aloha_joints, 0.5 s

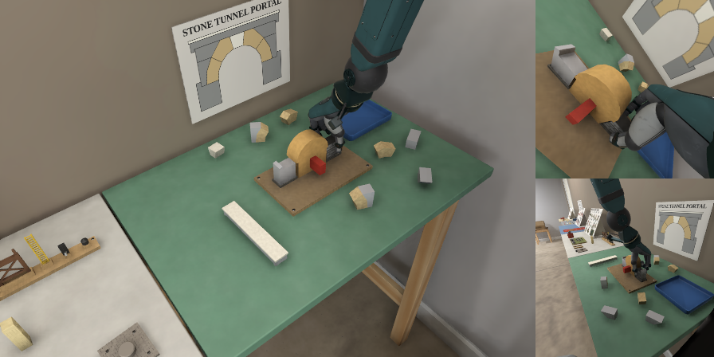R joints 47 67 95 -13 -15, 447 -402 44, -18 -4 -98, 82 -56 -13, 21, tips 15 21 124, 15 72 125, 7 44 73. Torso joints 869. Base. Camera 360 356 655, 22 -69 -69, -97 -25 -5
[0.815, 1.168, 1.661, -0.218, -0.262, 0.22, 0.015, 0.021, 0.124, 0.015, 0.072, 0.125, 0.007, 0.044, 0.073, 0.869, 0.000, 0.000, 0.000]

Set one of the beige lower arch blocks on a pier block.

[0.814, 1.092, 1.731, -0.218, -0.243, 0.24, 0.015, 0.021, 0.124, 0.015, 0.073, 0.125, 0.007, 0.044, 0.074, 0.869, 0.000, 0.000, 0.000]
